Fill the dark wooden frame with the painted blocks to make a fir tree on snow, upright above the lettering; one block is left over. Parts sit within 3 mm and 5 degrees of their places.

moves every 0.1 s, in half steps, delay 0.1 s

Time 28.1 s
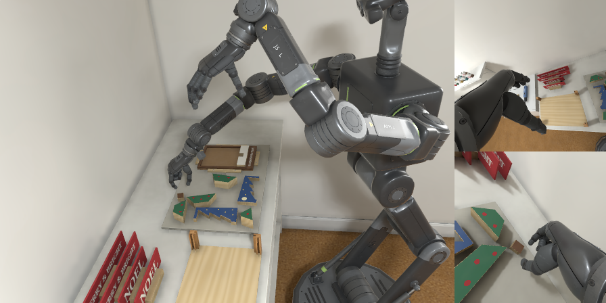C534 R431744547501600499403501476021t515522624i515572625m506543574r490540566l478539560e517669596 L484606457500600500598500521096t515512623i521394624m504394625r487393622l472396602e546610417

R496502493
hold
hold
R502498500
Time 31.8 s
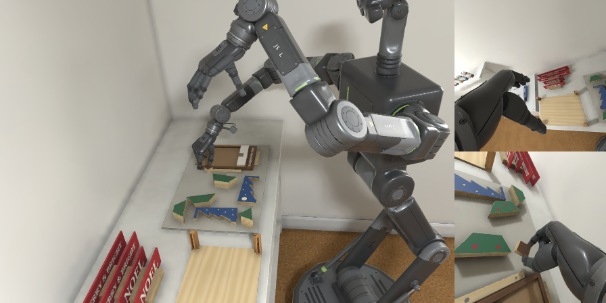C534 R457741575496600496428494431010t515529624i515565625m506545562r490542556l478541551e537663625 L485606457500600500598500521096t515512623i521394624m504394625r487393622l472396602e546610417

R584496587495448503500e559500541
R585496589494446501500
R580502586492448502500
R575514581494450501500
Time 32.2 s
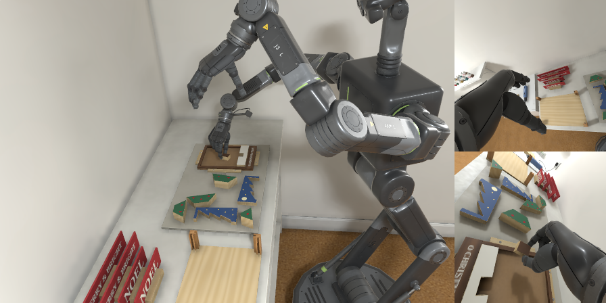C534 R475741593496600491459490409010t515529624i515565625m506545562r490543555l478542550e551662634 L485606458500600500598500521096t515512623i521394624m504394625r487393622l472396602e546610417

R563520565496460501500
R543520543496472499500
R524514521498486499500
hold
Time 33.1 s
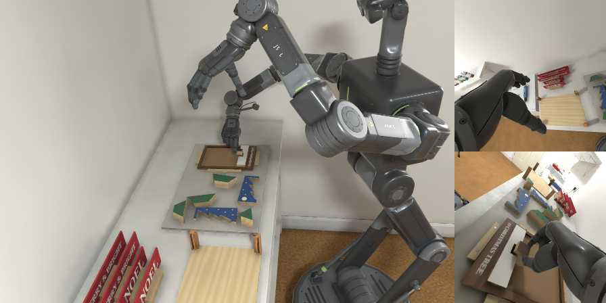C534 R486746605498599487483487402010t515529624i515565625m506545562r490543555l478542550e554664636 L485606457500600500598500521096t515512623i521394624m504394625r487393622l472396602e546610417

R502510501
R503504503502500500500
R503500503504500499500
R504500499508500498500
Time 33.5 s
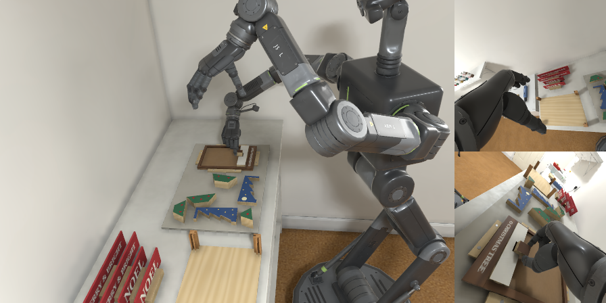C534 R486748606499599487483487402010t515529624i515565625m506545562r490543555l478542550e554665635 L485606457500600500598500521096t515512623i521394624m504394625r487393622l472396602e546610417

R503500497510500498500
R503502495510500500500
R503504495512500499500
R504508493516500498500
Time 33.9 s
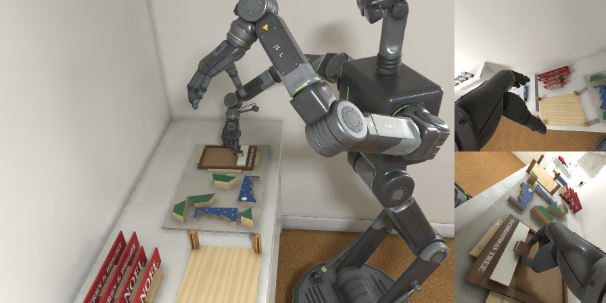C534 R487749605500600494483494402010t515530624i515565625m506545562r490543555l478542550e554664635 L485606457500600500598500521096t515512623i521394624m504394625r487393622l472396602e546610417

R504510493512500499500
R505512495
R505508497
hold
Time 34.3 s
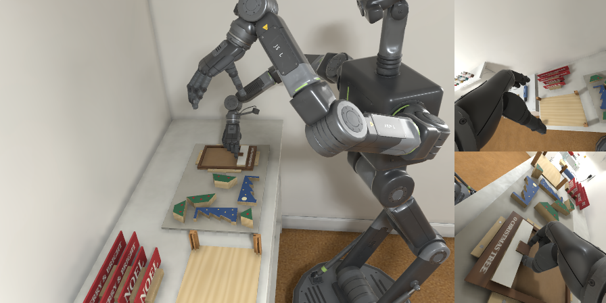C534 R487751605501600501483501401010t515530624i515565625m506545562r490543555l478542550e553664635 L485606457500600500598500521096t515512623i521394624m504394625r487393622l472396602e546610417

hold
Rt500506498i501493498
Rt500503499i500497499
Rt500499500i500501500
hold
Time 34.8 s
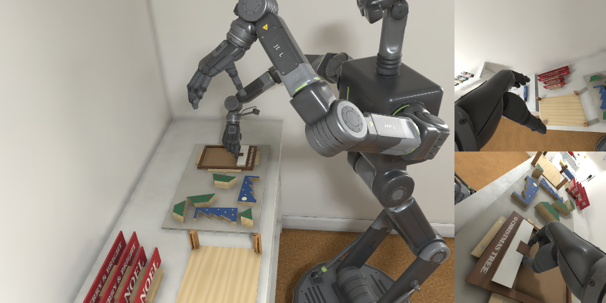C534 R487752605501600500483501401011t515529624i515566625m506545562r490543555l478542550e553664635 L485606457500600500598500521096t515512623i521394624m504394625r487393622l472396602e546610417

Rt500498500i500502500
Rt500498500i500502500
Rt500498500i500502500
Rt500498500m500499504r500499502l500499501
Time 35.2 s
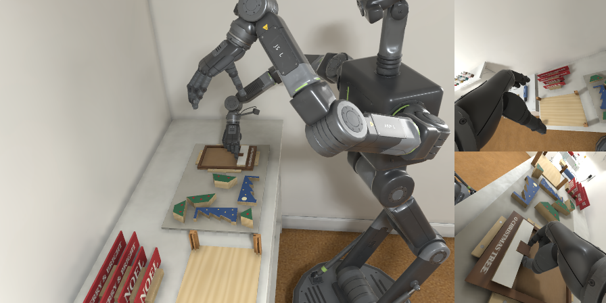C534 R487752605501600500483501401015t515527624i515568625m506545562r490543555l478542550e553664635 L485606457500600500598500521096t515512623i521394624m504394625r487393622l472396602e546610417

Rt500498500i500501500m500499506r500498506l501498505
R505474486500508500500t500492500i500506500m500500506r500498504l500498504
R506446472500520500500t500487500i500512500m500500503r500497504l501499506
R510446448502538500500t501488500i500511500m500500502r500498504
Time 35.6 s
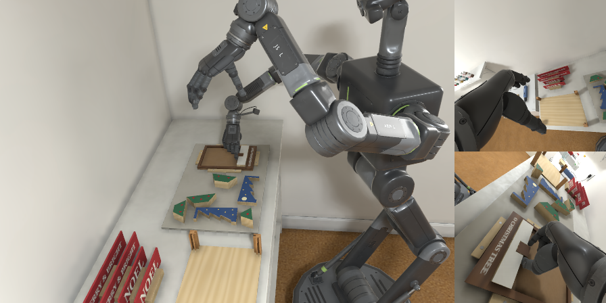C534 R487748603501600500479501402022t515521624i515573625m506544569r490541560l478540555e556661637 L484606457500600500598500521096t515512623i521394624m504394625r487393622l472396602e546610417

R513466425502554500500m500500505l501499504
R514482421500556500500t500497500m500500505l500500502
R509490434499546502500r500500502l500500501
R508496447498538500500
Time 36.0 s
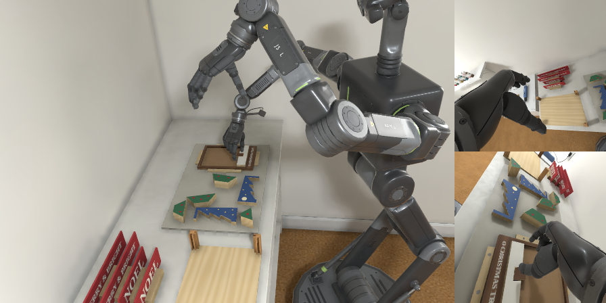C534 R489742589501600501446502416036t515512624i515581625m506544574r490539564l478539559e560655640 L485606457500600500598500521096t515512623i521394624m504394625r487393622l472396602e546610417

R509498451498536500500r500501501
R509498453498534500500r500501501
R510498448500534500500
R508498449500536500500
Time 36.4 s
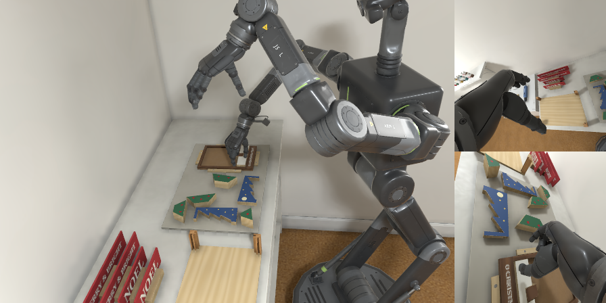C534 R490742580501600500429501429036t515511624i515581625m506544574r490540565l478539559e559656640 L485606457500600500598500521096t515512623i521394624m504394625r487393622l472396602e546610417

R508496447500538502500
R507498451500538502500e493542487
R508498438500546502500e491568478
R513500417502562500500e477600456
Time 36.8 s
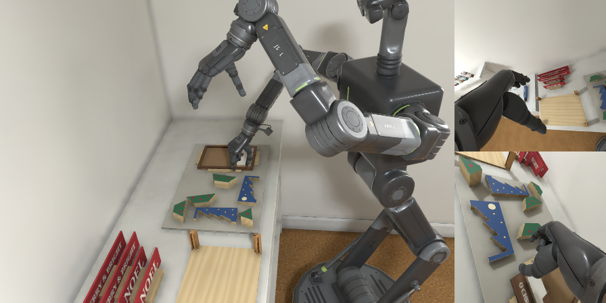C534 R491742570501600500413501450036t515511624i515581625m506544574r490540566l478539559e557661638 L485606457500600500598500521096t515512623i521394624m504394625r487393622l472396602e546610417

R514500396502574501500e459626423
R512502394500576502500e453632396
R512506405500568502500e457618389
R511508434502550501500e470582408
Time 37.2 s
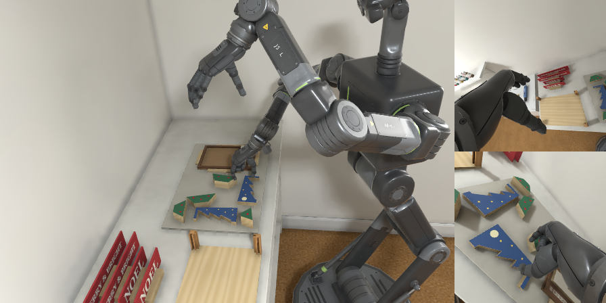C534 R493743550500600499400500497036t515511624i515581625m506544574r490540566l478539559e550685624 L485606457500600500598500521096t515512623i521394624m504394625r487393622l472396602e546610417

R507508461502530500500
R504504483502512500500
hold
hold
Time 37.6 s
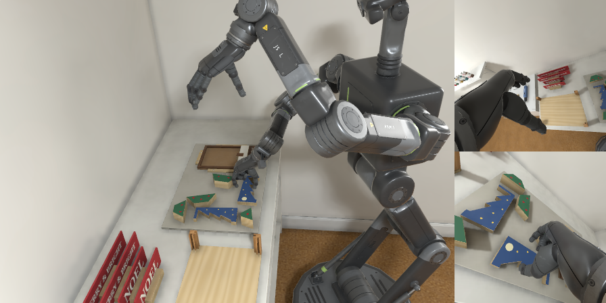C534 R494745541500600500402500522036t515511624i515581625m506544574r490540566l478539559e546697610 L485606457500600500598500521096t515512623i521394624m504394625r487393622l472396602e546610417

hold
R502498500
hold
R502498501
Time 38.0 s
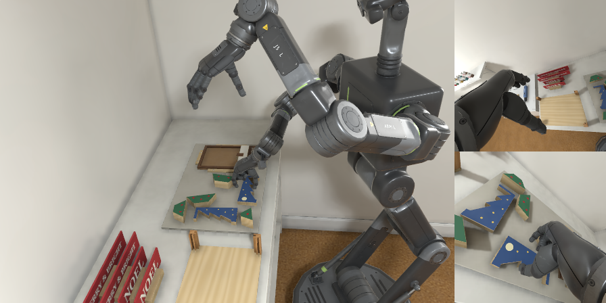C534 R494745541500600500402500522036t515511624i515581625m506544574r490540566l478539559e546697610 L485606457500600500598500521096t515512623i521394624m504394625r487393622l472396602e546610417

hold
R502500500
hold
hold
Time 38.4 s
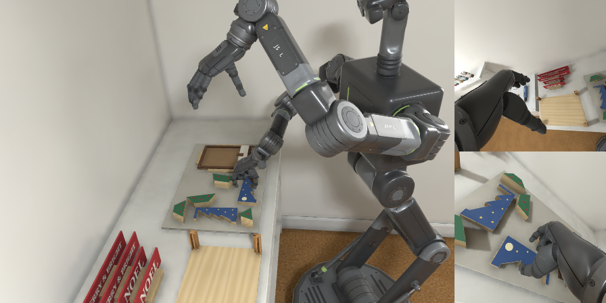C534 R494745541500600500402500522036t515511624i515581625m506544574r490540566l478539559e546697610 L485606457500600500598500521096t515512623i521394624m504394625r487393622l472396602e546610417

R502510500
R500524500
R500530500
R502526501
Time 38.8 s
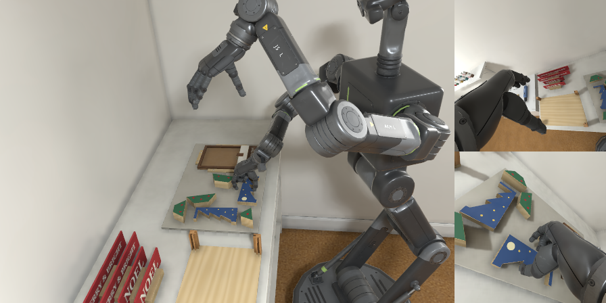C534 R494749541500600500402500522036t515511624i515581625m506544574r490540566l478539559e546698610 L485606457500600500598500521096t515512623i521394624m504394625r487393622l472396602e546610417

R502522501
R502516500
hold
R502500500
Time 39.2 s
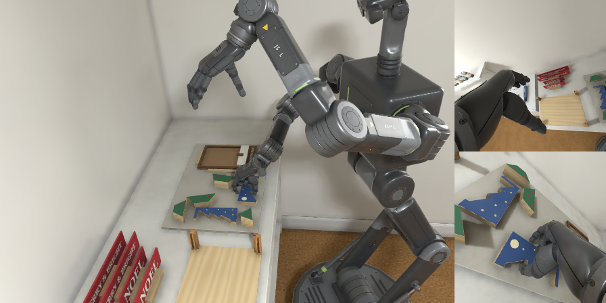C534 R494753541500600500402500521036t515511624i515581625m506544574r490540566l478539559e548699609 L485606457500600500598500521096t515512623i521394624m504394625r487393622l472396602e546610417

hold
Rt500506500i500494500
Rt500511500i500489500
Rt500504500i500497500
Rt500509499i501492499m500500498r500500498l500500499
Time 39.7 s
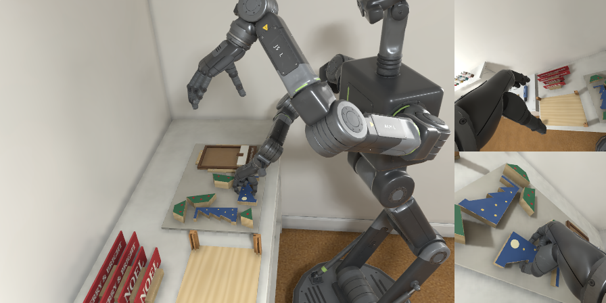C534 R494753541500600500402500522027t515517624i515575626m506544574r490540566l478539559e548699610 L485606457500600500598500521096t515512623i521394624m504394625r487393622l472396602e546610417

Rt501516497i502485497m500500497r500500497l501500497
Rt501519496i502481496m500500497
Rm500500497r500500497l501501497
Rt502520496i502479495m500500497r500500497
Rm500500497l500500498
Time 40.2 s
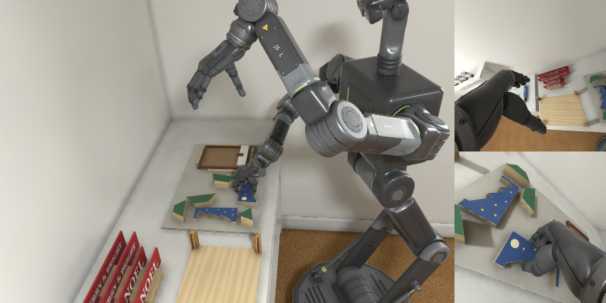C534 R494753541500600500402500522024t515520624i515574625m506544570r490540562l479540556e548699610 L485606457500600500598500521096t515512623i521394624m504394625r487393622l472396602e546610417

Rm500500497r500500497l500500498
hold
R497480507500506500500t501511498i501489498m500500497r500501497l500501498
R491448523500514500500t500508499i500491499m500500497l500501498
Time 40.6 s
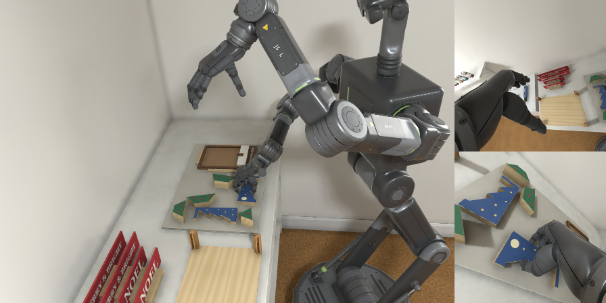C534 R494753541500600500402500522024t515520624i515574625m506544567r490540559l479540554e548699610 L485606457500600500598500521096t515512623i521394624m504394625r487393622l472396602e546610417

R481432550500526500500i501491499m500500497
R470438581500542500500m500501498r500501499l500501498e495466530
R461456604500556500500t500511498i502488498l500501499e499468531
R457478613500560500500t500514498i501487497r499501499e504476526
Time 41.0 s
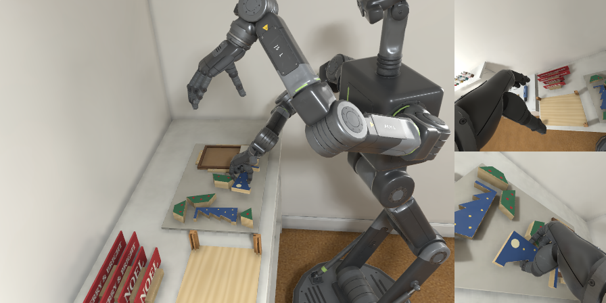C534 R490742551500600500408500540025t516519624i515574626m506544563r490541557l478541551e547695614 L485606457500600500598500521096t515512623i521394624m504394625r487393622l472396602e546610417

R457494615500562500500t501516497i502485497r499501499e507484519
R456498617502564501500t501518496i502483496r499501499e503486514
R456496615502564501500t501520496i502481496e497490507
R456496615500562500500i502480495r500501500e493492504
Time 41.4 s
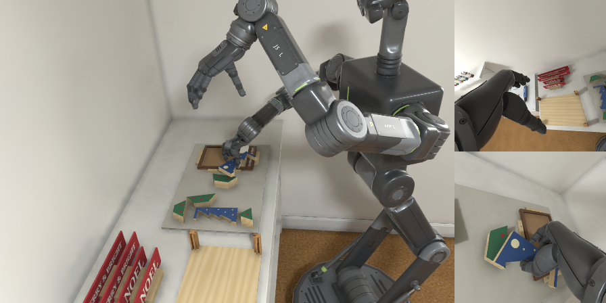C534 R481740576500600500435500576025t515519624i516574625m506545563r490542556l478542551e548690618 L485606457500600500598500521096t515512623i521394624m504394625r487393622l472396602e546610417

R456496615500562500500e487492499
R456496615502562501500e479492491
R457500613502562501500
R458510609500560502500
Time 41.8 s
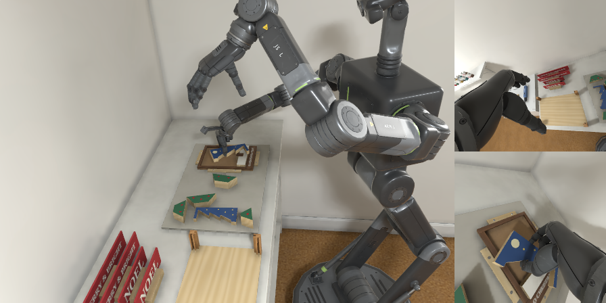C534 R472740601500600499476501597025t515519624i515574625m506545563r490543556l478542551e546688618 L485606457500600500598500521096t515512623i521394624m504394625r487393622l472396602e546610417

R464516591500550502500
R476520563502534501500
R487514534502518500500
R496504511
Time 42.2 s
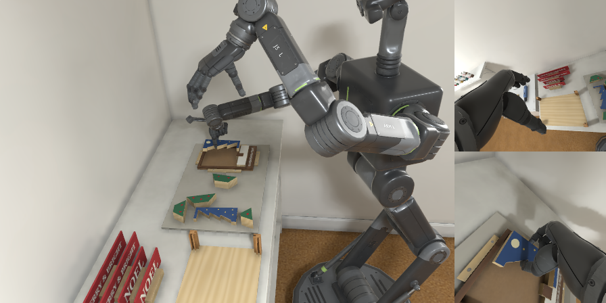C534 R464744621500600499512501599025t515519624i515573625m506545563r490543556l478542551e539688613 L484606457500600500598500521096t515512623i521394624m504394625r487393622l472396602e546610417

R500498500
R503498497502500501500
hold
R501496498
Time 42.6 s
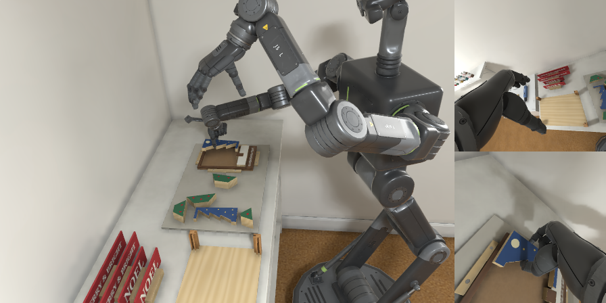C534 R464745622500600500515500599025t515519624i515573625m506545563r490543556l478542551e538688612 L485606457500600500598500521096t515512623i521394624m504394625r487393622l472396602e546610417

hold
hold
R500494498
hold
hold
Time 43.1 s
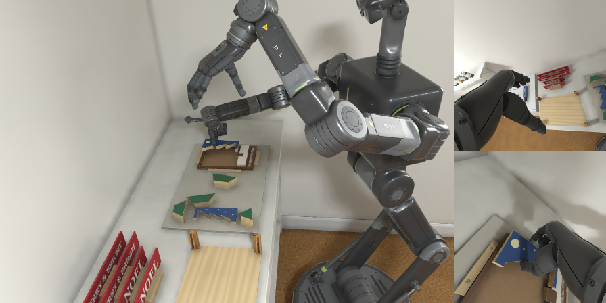C534 R464745622500600500515500599025t515519624i515573625m506545563r490543556l478542551e538688611 L485606457500600500598500521096t515512623i521394624m504394625r487393622l472396602e546610417

hold
R504504499499498494500
R504512499497496488500
R503516497
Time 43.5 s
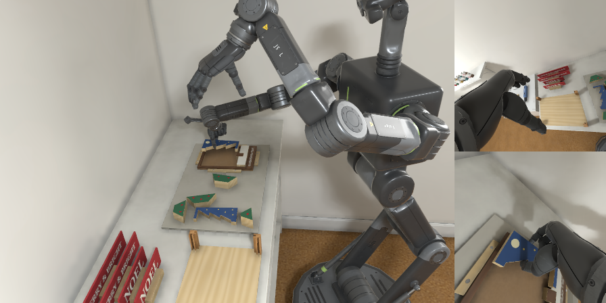C534 R464745622502600499514500599025t515519624i515573625m506545563r490543556l478542551e537688611 L485606457500600500598500521096t515512623i521394624m504394625r487393622l472396602e546610417

R501514498
R505506497
R507500494
R508496492
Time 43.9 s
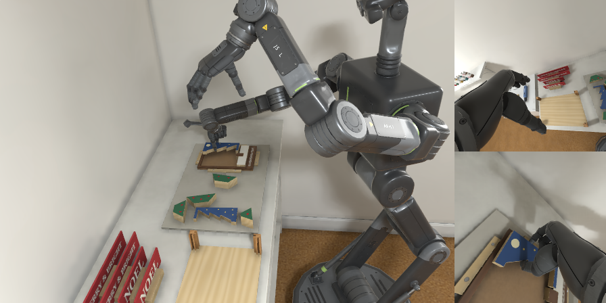C534 R464748622505600499513501599025t515519624i515573625m506545563r490543556l478542551e536689609 L484606457500600500598500521096t515512623i521394624m504394625r487393622l472396602e546610417

R508496492
R507498496501500504500
R504500499499500506500
R502502500
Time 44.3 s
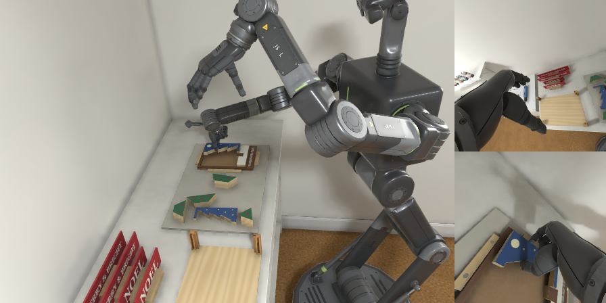C534 R465749621503600499513500599025t515519624i515573625m506545563r490543556l478542551e538689610 L485606457500600500598500521096t515512623i521394624m504394625r487393622l472396602e546610417

R500504500500500500500
R500504500501500496500
R500500500
R500498500500500498500
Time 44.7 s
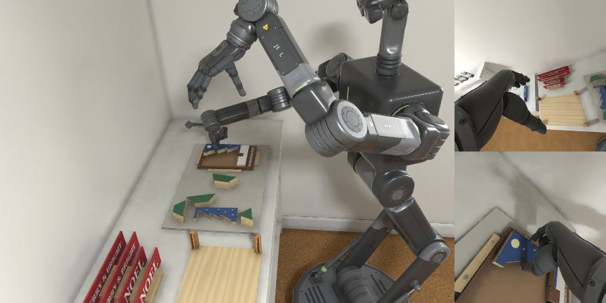C534 R465750621504600499513501599025t515519624i515573625m506545563r490543556l478542551e538690609 L485606457500600500598500521096t515512623i521394624m504394625r487393622l472396602e546610417

R502500500500500498500
R502498500
hold
hold
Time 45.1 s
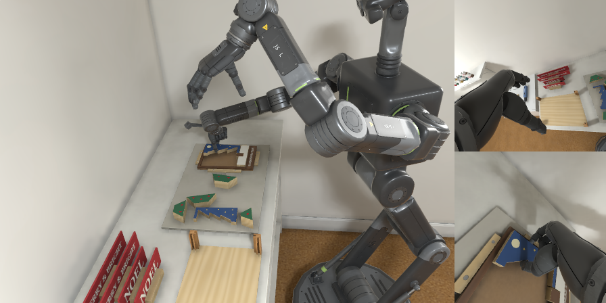C534 R465750621505600499513501599025t515519624i515573625m506545563r490543556l478542551e537690609 L485606457500600500598500521096t515512623i521394624m504394625r487393622l472396602e546610417

hold
hold
hold
R506498499
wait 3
